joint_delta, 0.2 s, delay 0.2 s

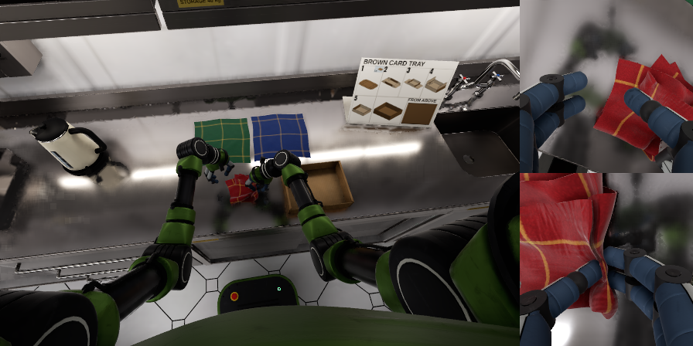R joints -8 8 75 50 -74 94, 518 -57 27, 2 17 -98, -13 -98 -17, 0, tips 0 -11 145, 12 5 147, -12 5 146. L joints -10 14 80 33 -74 118, 569 80 86, -1 3 -100, 37 -93 -3, 32, tips 0 24 145, 12 -25 147, -12 -26 147. Torso joints 840. Base. Camera 99 -10 928, 48 -7 -88, -15 -99 0

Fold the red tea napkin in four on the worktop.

Rt500529483i500476486m500476487 L472480510436609667489t500497500i500503500m500504500 B500500500
